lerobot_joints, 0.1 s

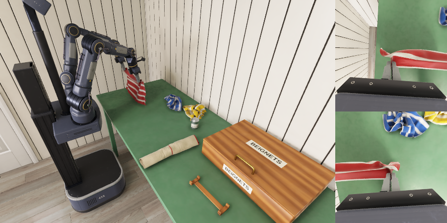R joints -33 30 -9 91 -22 58 34, 503 -62 233, 22 0 -98, 1 -100 0, 3. L joints -34 22 -40 96 -6 53 -1, 501 251 232, 22 0 -98, 1 -100 0, 3. Torso joints 508. Base. Camera 19 -1288 794, 43 72 -55, 85 -52 -1
{"right_j1.pos": -32.7, "right_j2.pos": 30.3, "right_j3.pos": -8.6, "right_j4.pos": 90.6, "right_j5.pos": -22.5, "right_j6.pos": 57.8, "right_j7.pos": 34.5, "right_grip.pos": 2, "left_j1.pos": -33.8, "left_j2.pos": 22.2, "left_j3.pos": -40.2, "left_j4.pos": 95.5, "left_j5.pos": -6.4, "left_j6.pos": 53.2, "left_j7.pos": -1.2, "left_grip.pos": 2, "t1.pos": 508.4, "forward.pos": 0.0, "left.pos": 0.0, "turn_left.pos": 0.0}

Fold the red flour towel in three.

{"right_j1.pos": -31.8, "right_j2.pos": 32.0, "right_j3.pos": -8.5, "right_j4.pos": 85.5, "right_j5.pos": -22.4, "right_j6.pos": 59.4, "right_j7.pos": 32.7, "right_grip.pos": 3, "left_j1.pos": -32.4, "left_j2.pos": 24.1, "left_j3.pos": -39.2, "left_j4.pos": 90.6, "left_j5.pos": -5.1, "left_j6.pos": 54.7, "left_j7.pos": -2.0, "left_grip.pos": 3, "t1.pos": 508.4, "forward.pos": 0.0, "left.pos": -0.1, "turn_left.pos": 0.0}
